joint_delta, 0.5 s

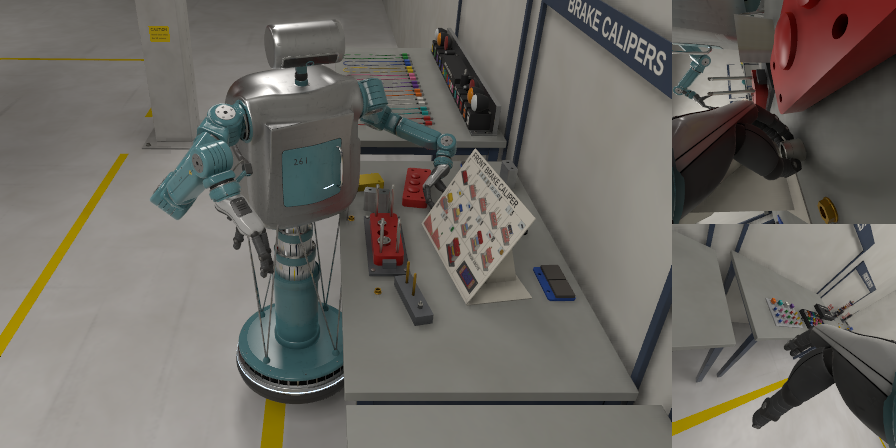R joints 73 47 -23 85 58 -97 4, 584 -387 318, 0 0 -100, 98 18 0, 96, tips 15 -12 123, 21 106 124, 4 106 125. L joints -47 28 48 110 109 -72 -147, 228 443 24, 71 0 -71, -1 100 0, 28, tips 15 -24 125, 24 -66 126, 6 -67 125. Torso joints 298. Base. Camera 1601 -780 1074, -73 43 -53, 50 87 1

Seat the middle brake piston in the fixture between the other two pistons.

Rt500500500 L500500500501499500500510t500507500i500492500m500493500 B500500500
